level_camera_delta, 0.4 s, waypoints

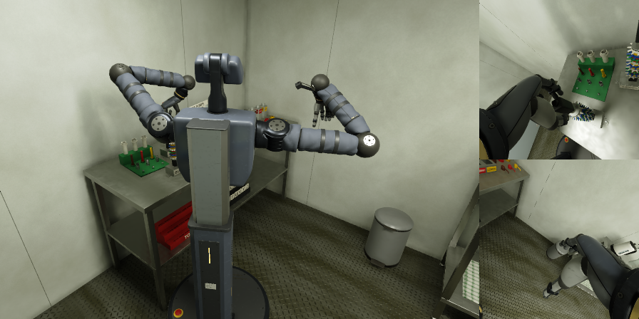R 381 434 1249, 0 100 0, 59 0 81, 96, tips 15 -12 123, 21 106 124, 4 106 125, -13 107 122, -28 104 102. L -354 496 1409, 0 100 0, 99 0 13, 42, tips 14 -18 124, 24 -76 125, 6 -75 125, -10 -40 66, -21 -39 60. Base. Camera 1613, 1 46 89, 100 -2 0

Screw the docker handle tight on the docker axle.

R500500500t500500500 L500500500500501500483t501489500i500511500m500511500r500500499l500500500 B500500500
